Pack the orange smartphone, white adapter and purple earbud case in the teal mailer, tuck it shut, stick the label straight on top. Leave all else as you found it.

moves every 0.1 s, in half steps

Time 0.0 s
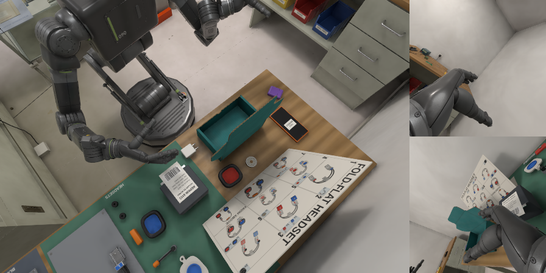C571 R466653304580490559559509420096t515488623i521606624m504606625r487607622l472604602e360697338 L554623413589495455459535416096t515512623i521394624m504394625r487393622l472396602e499700458

R500498502 L500498502
B501500495
B505502483
B511503467
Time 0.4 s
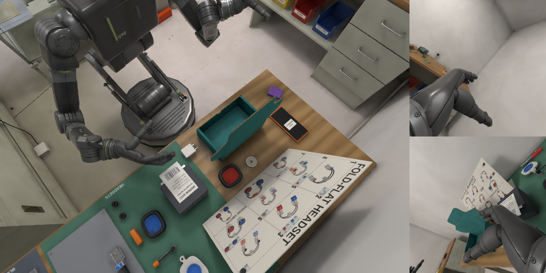C571 R463653302582490556557509418096t515488623i521606624m504606625r487607622l472604602e359697339 L555622408587495452456535417096t515512623i521394624m504394625r487393622l472396602e500700455

B516505452
B519505441
B521506434
B521506432
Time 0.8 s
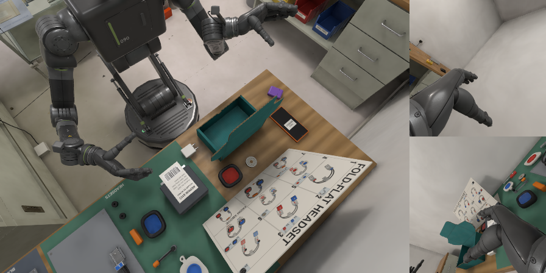C571 R447653290591490540541509409096t515488623i521606624m504606625r487607622l472604602e351697345 L556623377577495437442535427096t515512623i521394624m504394625r487393622l472396602e510700436

B520506435
B518504443
B515504454
B510503469
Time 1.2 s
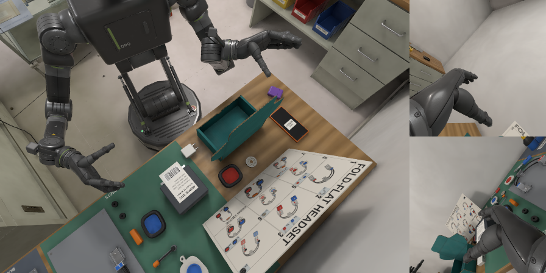C571 R430654282596490525526510404096t515488623i521606624m504606625r487607622l472604602e345697352 L553623350566496425431535437096t515512623i521394624m504394625r487393622l472396602e517700414

B504501486
hold
hold
hold
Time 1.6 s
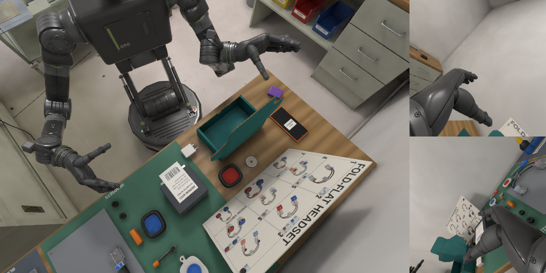C571 R428653282597490524524509403096t515488623i521606624m504606625r487607622l472604602e343697354 L551622349565495424430535438096t515512623i521394624m504394625r487393622l472396602e517700411

hold
hold
hold
hold
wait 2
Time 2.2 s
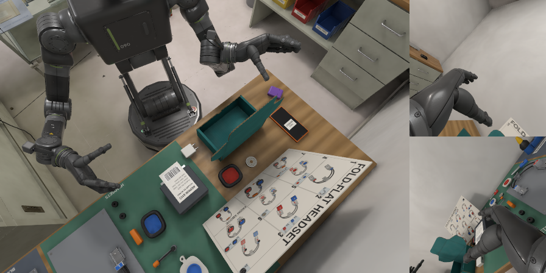C571 R429653282597490524524509403096t515488623i521606624m504606625r487607622l472604602e344697353 L552623349565495424430535438096t515512623i521394624m504394625r487393622l472396602e517700411

Li501500500m501500500r500516501l500505502
Li502500500r500543492l502529507
Lm502500500r502563465l506558492
Li502500500r503549448l507559464
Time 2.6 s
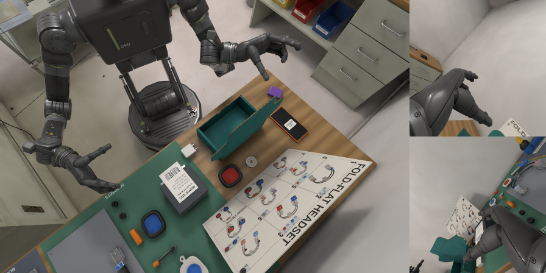C571 R429653282597490524524509403096t515488623i521606624m504606625r487607622l472604602e344697353 L552623349565495424430535438096t515512623i523395624m505394625r488449602l475441605e517700411

Lr502524457l505535455
Ll502509465
Lr500500495l500499486
Lr500500498
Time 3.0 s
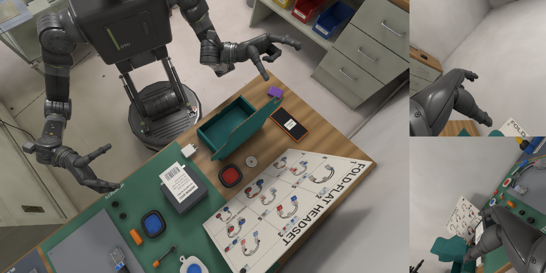C571 R429653282597490524524509403096t515488623i521606624m504606625r487607622l472604602e344697353 L552623349565495424430535438096t515512623i524395624m506394625r490461569l479461561e517700411

Lr500500498l500500498
Ri501500500m501500500r500484501l500495502 Lr500500498
Ri502500500r500456492l502471507 Lr500500498
Rm502500500r502437465l506442492
Ri502500500r503451448l507441464
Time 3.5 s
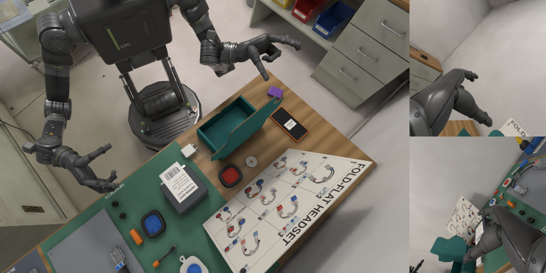C571 R429653282597490524524509403096t515488623i523605624m505606625r488550602l475559605e344697353 L552623349565495424430535438096t515512623i524395624m506394625r490461567l479461560e517700411

Rr502477456l505465455 Lr500499499
Rr501496479l501491465
Rr500500495l500500488
Rr500500498l501500498 L500498500t500498500i500504501m500502500
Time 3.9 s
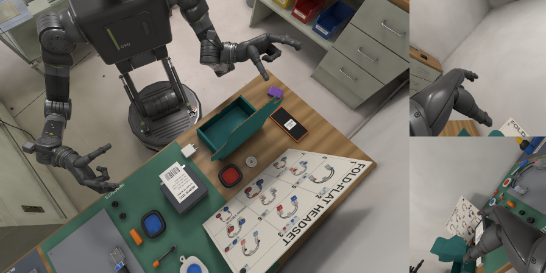C571 R429653282597490524524509403096t515488623i524605624m506606625r490539570l478538562e344697353 L552623349565495424430535438096t515512623i524395624m506394625r490460567l479461560e517700411

R500500510516496491500r500500498l501500498 L505490482510506492500t500495501i500505501m500505500
R499504520535492479500r500500498l500501497 L512478456525514481500t500496501
R497506528557488468500r500500498 L521464423541524469500t500493502i500503501m500501500r500500499l500500499e580452511
R495504530569484462500 L528454397555532456500t500499501i500499500m500501500e607426518
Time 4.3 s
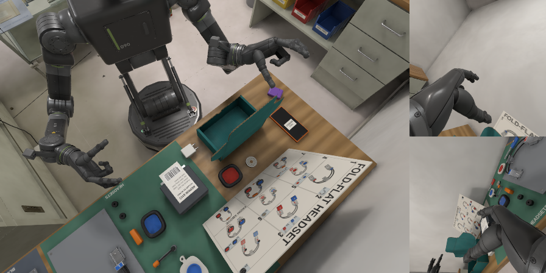C571 R428654286592468523534532411096t515488623i524605624m506606625r490539567l479539560e344699357 L554618337556502417431558456092t515506625i524400626m506398625r490460566l478461560e526695412

R491502526577484457500 L538450385562534446500i500499500e621400526
R487502520581484455500r500501499 L550450382566532442500l501500500e619380528
R484500513581486455500 L564460390566524446500e603370522
R484498509578488453500 L575472399566518452500e581368513
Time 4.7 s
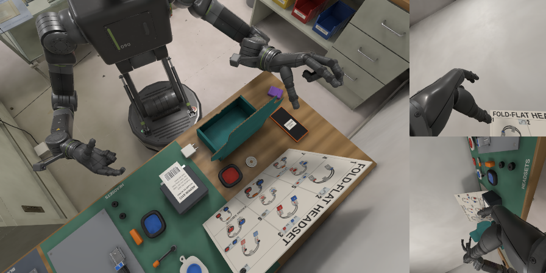C571 R425653288574433503556560443096t515488623i524605624m506606625r490540566l478539560e344702366 L565610313544524413456590503094t515507624i524399626m506399625r490460566l479461559e548672416

R482500503576488453500 L575494415567512462500e560380504
R480502495578488453500 L572514431565508472500e542394497
R478502489578488453500 L558532448563506480500e528410493
R480502487578490451500 L549540458561506484500
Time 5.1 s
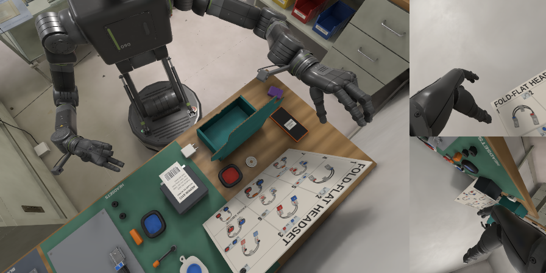C571 R420653285550421466580558483096t515488623i524605624m506606625r490540566l478539560e344703372 L579615300546552428474585546094t515507624i524399626m506399625r490460566l479461559e558650415

R479506483576492451500 L539550471562506486500
R479506479576494449500 L531554481562506490500
R479506475576494447500 L526558493562508492500
R481508475576494447500 L520558501562510492500
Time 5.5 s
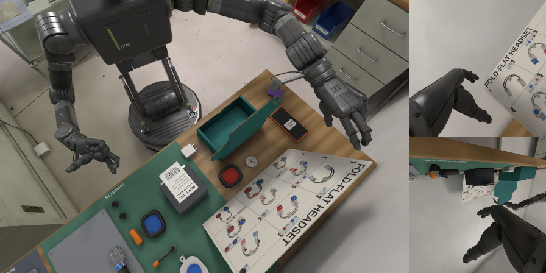C571 R415655279526437427596526511096t515488623i524605624m506606625r490540566l478539560e339701375 L586628297548575454483559579094t515507624i524399626m506399625r490460566l479461559e559639411

R485508472574496445500 L518560513564514494500
R487506470574498445500 L515560524566518496500
R489502470572502443500 L511560534564522498500
R491498470572504441500 L509560540562528500500
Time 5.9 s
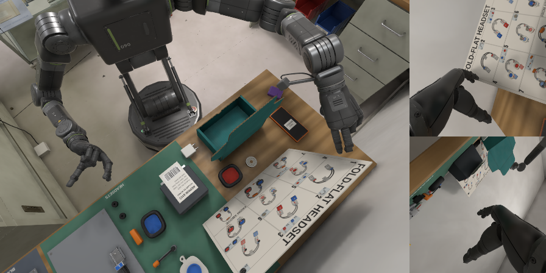C571 R412658272509476403597480514096t515488623i524605624m506606625r490540566l478539560e330693368 L589642303546588486496518598094t515507624i524399626m506399625r490460566l479461559e558632406

R495492472570506442500 L508558548558534504500
R499482474570508442500 L504560556556540508500
R499478480570510442500 L500562562553544514500
R500482488570508442500 L494566564547548520500
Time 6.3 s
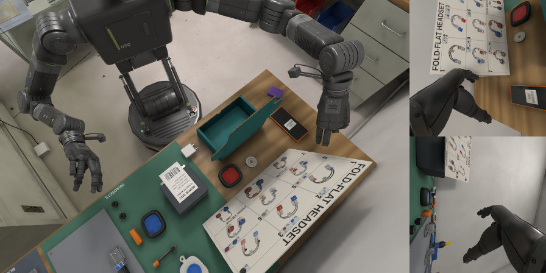C571 R412657266503524403580441488096t515488623i524605624m506606625r490540566l478539560e327685355 L590655315538592508525481595094t515507624i524399626m506399625r490460566l479461559e557630403

R498486498570508442500 L488572566537554527500
R494490508570506442500 L484580565525558533500
R491492518572506443500 L482592561509556540500
R489494524572506443500 L476602553498550544500
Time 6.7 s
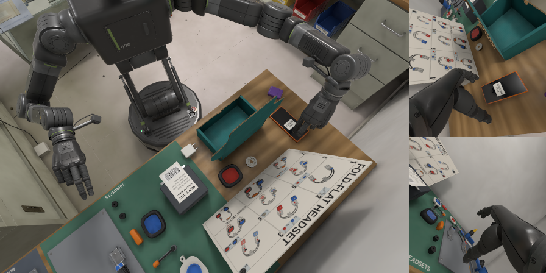C571 R411657269518565426550429450096t515488623i524605624m506606625r490540566l478539560e329683347 L585673328519598510564480574094t515507624i524399626m506399625r490460566l479461559e556635402

R487494530568508446500 L475596541489538540500
R485494537564508450500 L479576527485524533500e498540512
R483492537559508456500 L488540514489510518500
R481488537555506460500 L494514506
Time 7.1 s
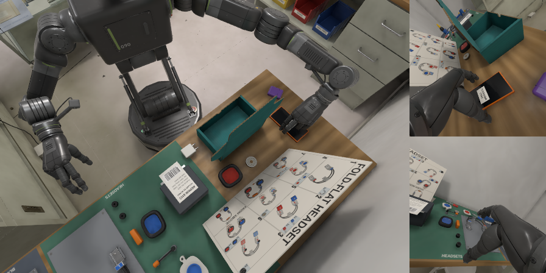C571 R409656277541581458524446419096t515488623i524605624m506606625r490540566l478539560e331683345 L581687332500600500577500564094t515507624i524399626m506399625r490460566l479461559e556644405

R481488537549506466500
R481486535543508471500 L498498500500500500500
R483486533539508475500
R485484531535506477500
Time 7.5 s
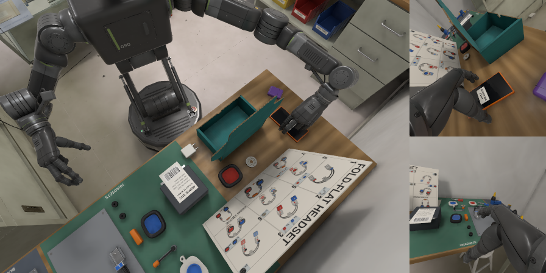C571 R406654285556580480511469405096t515488623i524605624m506606625r490540566l478539560e332683344 L581687332500600500577500564094t515507624i524399626m506399625r490460566l479461559e556644405

R485484529531506481500
R485484527529506483500
R487484524526506485500
R487484524524506485500
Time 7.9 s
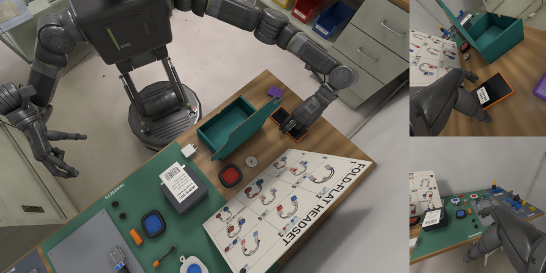C571 R404651291565575493504488401096t515488623i524605624m506606625r490540566l478539560e333682342 L581687332500600500577500564094t515507624i524399626m506399625r490460566l479461559e556644405

R489484522522504485500
R489486522520504487500
R492490514514502492500
hold
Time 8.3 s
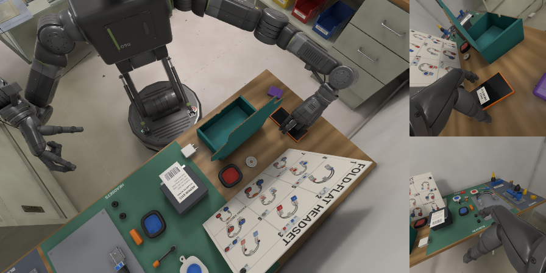C571 R403648294571570500501500400096t515488623i524605624m506606625r490540566l478539560e333682342 L581687332500600500577500564094t515507624i524399626m506399625r490460566l479461559e556644405

R498498502502500500500
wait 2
R500498502
hold
L498496504
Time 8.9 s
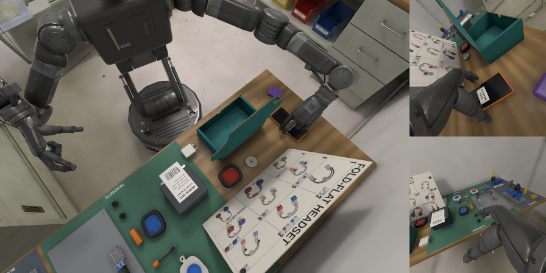C571 R403648294571571501501500400096t515488623i524605624m506606625r490540566l478539560e333682341 L581687332500600500577500564094t515507624i524399626m506399625r490460566l479461559e556644405

hold
L498496502
hold
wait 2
L498510502t500496500i500504500m500505500
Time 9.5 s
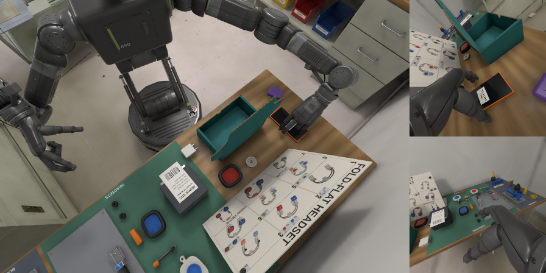C571 R403648294571571500501500400096t515488623i524605624m506606625r490540566l478539560e333682341 L581687332500600500577500564094t515507624i524399626m506399625r490460566l479461559e556644406

L498522502500498500500i500505500
L498528502t500496500m500505500
L498524500t500496500i500504500m500505500
L498514502t500496500i500504500m500505500
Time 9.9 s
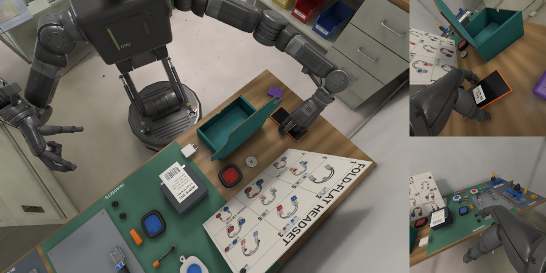C571 R403648294571571500501500400096t515488623i524605624m506606625r490540566l478539560e333682341 L581692332500600500576500564081t515501625i524405626m506405625r490460566l479461559e556647406

Lt500496500i500504500m500505501
Lt500497500i500504500m500506501
Lt500496500i500504500
Lt500496500i500504500
Li500504500
Lt500496500i500499500
Lt500496500
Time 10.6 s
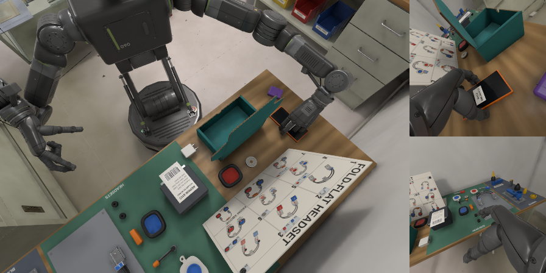C571 R403649294571571501501500400096t515488623i524605624m506606625r490540566l478539560e333682341 L580692332500600499576501564074t515497624i524411626m506406625r490460566l479461559e556647406

Lt500496500m501500500
Lt500495500
hold
Lt500495500
L500504502t500495500m500501500
hold
Lt500495500
hold
L500500502t500495500
L500498502t500495500
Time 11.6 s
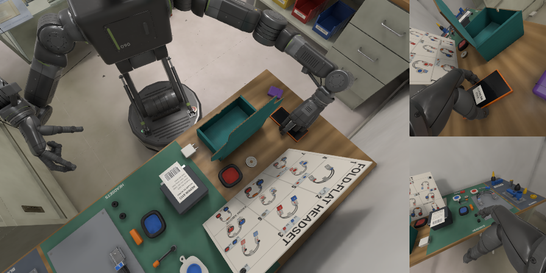C571 R403649294571571501501500400096t515488623i524605624m506606625r490540566l478539560e333682341 L581692332500600500576500565071t515492624i524409626m506404625r490460566l479461559e556647406

Lt500499500
Lt500494500i500503500m500504500
Lt500487499i499506500m500508500r500500497l500500498
Lt501482498i499509500m500510500
L498494500500498500500m500507500r500500497l501500497
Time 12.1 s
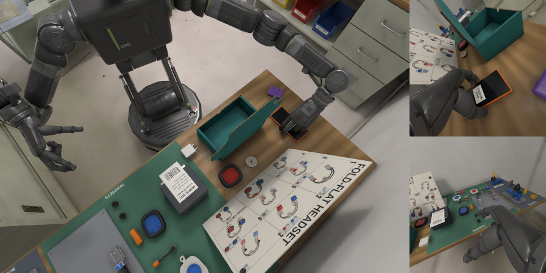C571 R403648294571571500501500400096t515488623i524605624m506606625r490540566l478539560e333682341 L581692332500600500576500565066t515490624i524409625m506408625r490460564l479461558e556647406

L506472496502490498500t501482498i499512500m500508500r500500497l501499497
L514444490504478494500i499513500
L517406481504464494500r500500497l500500498
L517380477504454494500r500500497l500500498
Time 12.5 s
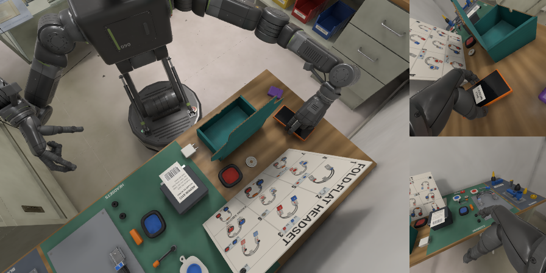C571 R403648294571571500501500400096t515488623i524605624m506606625r490540566l478539560e333682341 L584682330502600503566496575065t515489624i524410625m506409625r490460561l479460555e557643406

L513364478502448494500
L503362478500446496500r500499497l500499498e506444508
L491362480496448502500e506442506
L479364483494452506500
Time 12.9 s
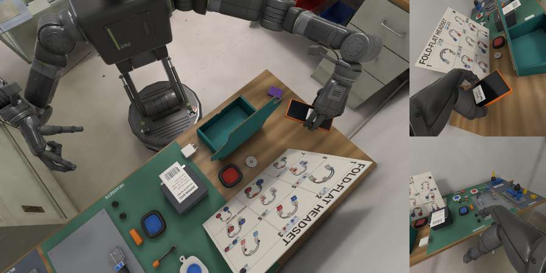C571 R403648294571571500501500400096t515488623i524605624m506606625r490540566l478539560e333682341 L585655325503600504535495594065t515489624i524410625m506409625r490459557l479460552e558631407

L463368485492456508500r500499499l500499499
L448372488492458510500
L430380490494464514500
L414394493497472516500i500512500r499499499l500499499
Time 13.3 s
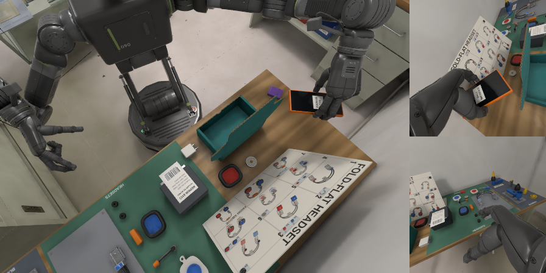C571 R403648294571571500501500400096t515488623i524605624m506606625r490540566l478539560e333682341 L575629322495600499506501600065t515489624i523410625m506409625r490459557l478459551e558623407

L394412498503480518500e492464488
L380430504509488518500e489468484
L372454510517498517500e487474478
L369474519523504515500
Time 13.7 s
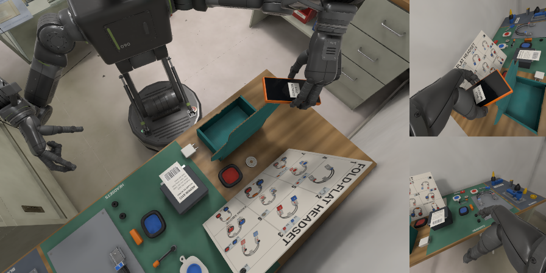C571 R403648294571571500501500400096t515488623i524605624m506606625r490540566l478539560e333682341 L551615323484599503497496600065t515489624i524410625m506409625r490458556l478458551e556616404

L367498527528506509500
L373520532534502503500e487486478
L393554532538488497500e492486488
L417582529536474487500t502482498i499512500r500499500e496482500
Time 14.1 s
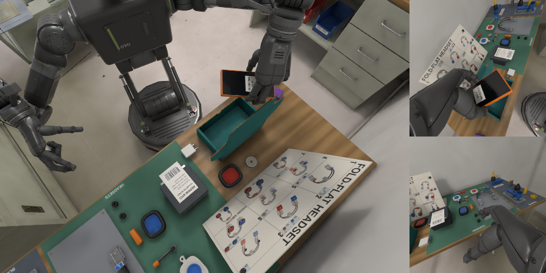C571 R403648294571571500501500400096t515488623i524605624m506606625r490540566l478539560e333681341 L526619329481595525496474596065t515489624i524410625m506409625r490458556l478458551e554613400

L449608518525462479500e502498506
L476618505511456476500
L498620496497454474500
L508618492487456474500
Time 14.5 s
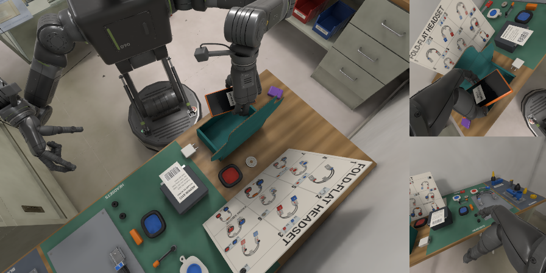C571 R403649294571571501501500400096t515488623i524605624m506606625r490540566l478539560e333682341 L519643331488594531464467587065t515489624i524410625m506409625r490457556l478458551e555616401

L512616490475458475500
L512608488467464479500
L508588490465472485500e513540522
L502564494468482489500
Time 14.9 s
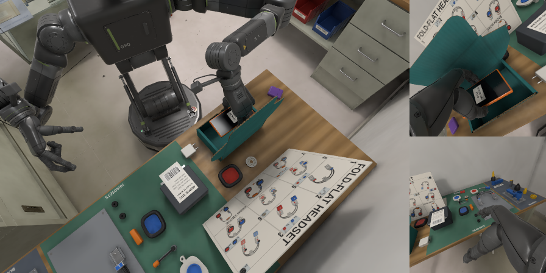C571 R403649294571571501501500400096t515488623i524605624m506606625r490540566l478539560e333682341 L522666327497600509439491578065t515489624i524410625m506409625r490457556l478458551e557626404

L500532498480490495500
L500510500492496498500
hold
hold
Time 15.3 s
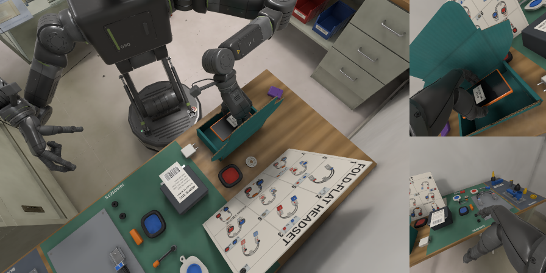C571 R403648294571571501501500400096t515488623i524605624m506606625r490540566l478539560e333682341 L522670326500600500435500576065t515489624i524410625m506409625r490457556l478458551e558628405

hold
hold
Lt503482498
hold
hold
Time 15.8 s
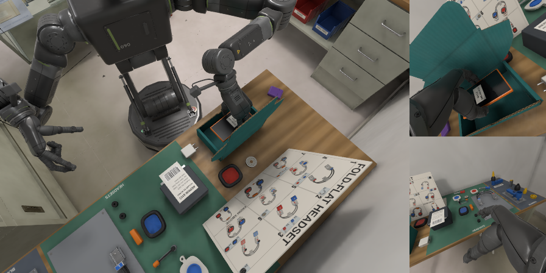C571 R403649294571571501501500400096t515488623i524605624m506606625r490540566l478539560e333682341 L522670326500600500435500576065t517490624i524410625m506409625r490457556l478458551e558628405

L504518512
L507544518
L507568516
L502574508t500481498
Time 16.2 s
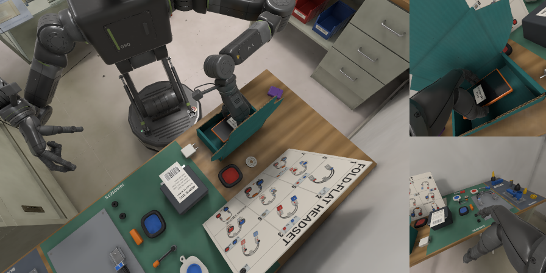C571 R403649294571571501501500400096t515488623i524605624m506606625r490540566l478539560e333682341 L523681328500600500435500576065t517490624i524410625m506409625r490457556l478458551e558632408

L500566504
L498548502e500518502
L498524502e500506500
L498506502
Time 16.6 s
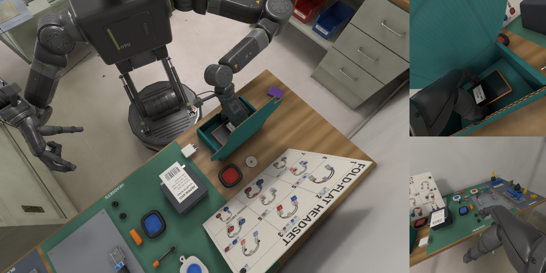C571 R403649294571571501501500400096t515488623i524605624m506606625r490540566l478539560e333682341 L523690329500600500435500576065t516490624i524410625m506409625r490457556l478458551e558637408

L500498502
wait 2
L500500502t500491500i499506501m500503500
L500502502t501500500i500501500m500501500
Lt500501500i500499500m500499500
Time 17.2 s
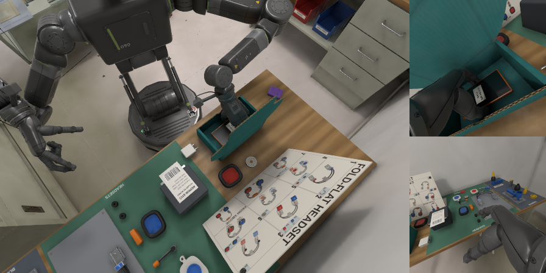C571 R403649294571571501501500400096t515488623i524605624m506606625r490540566l478539560e333682341 L523690329500600500435500576067t516491624i524410626m506409625r490457556l478458551e558637408

Lt500501500i500498500m500498500
Lt500501500i500497500m500497500
L498490502t500502500i500497500m500497500
L498472500t500510500i500494500m500493500r500500503l500501503
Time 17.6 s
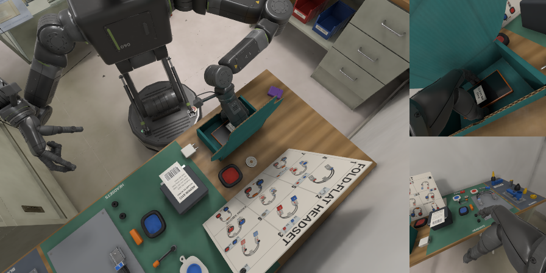C571 R403648294571571500501500400096t515488623i524605624m506606625r490540566l478539560e333682341 L523690329500600500435500576072t516493624i524407625m507406625r490457556l478458551e558637408

L494450496t499509500i500496500m500496500r500501504
L483432485498502500500i500499500m500499500r501503505l501502506
L467426469498502498500i500502500m500502500r500502505l501501503e484466455
L447438458498502498500r500500504e472468431
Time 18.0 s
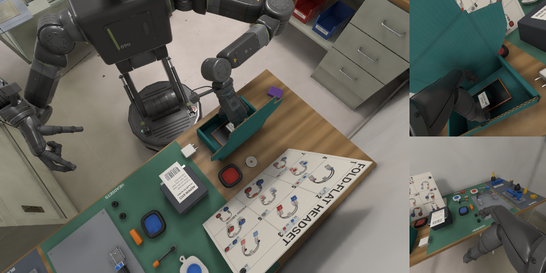C571 R403648294571571500501500400096t515488623i524605624m506606625r490540566l478539560e333682341 L519678325500600499436501577083t515501624i524404625m507404625r490460561l478460556e557632403

L426456451m500501500r500499503l500500502e461476415
L412472457500502500500r500500502e453486412
L405478461500502500500r500500502e445488412
L403488465500502500500l500500501e439492416
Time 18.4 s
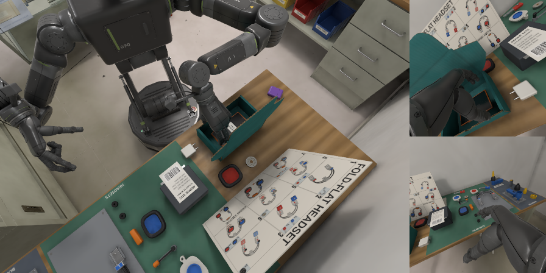C571 R403649294571571501501500400096t515488623i524605624m506606625r490540566l478539560e333682341 L503671316501600499437501577082t515502624i524404625m507405625r490459565l478460558e548628386

L405500461500502500500r500500501e435498420
L416524457500504500500l501500501e440512432
L434544456500502502500r500501501e446524446
L459552469
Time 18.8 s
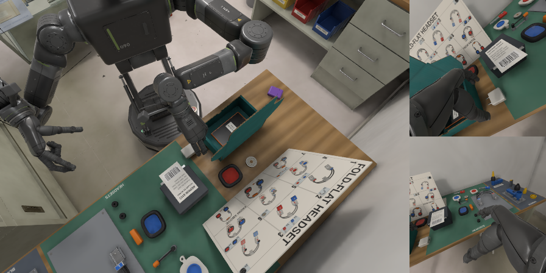C571 R402649294571571501501500400096t515488623i524605624m506606625r490540566l478539560e333682341 L485676307501600500438500578082t515502624i524404625m507405625r490459566l479460559e535630371

L482546487500500502500l500501501
L496530498500502500500
hold
hold
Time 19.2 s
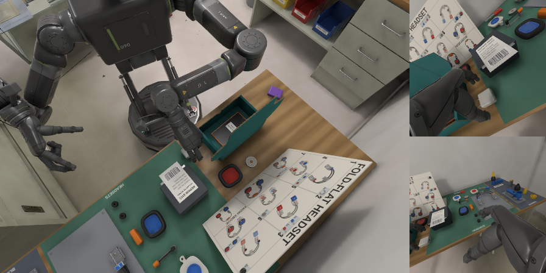C571 R403648294571571500501500400096t515488623i524605624m506606625r490540566l478539560e333682341 L483682304500600500438500579082t515502624i524404625m507405625r490460566l479461560e533634369

hold
L500516502t500497500i500502500m500503500
L500534502t500495500i500505500m500505500
L500542502t500495500m500505500
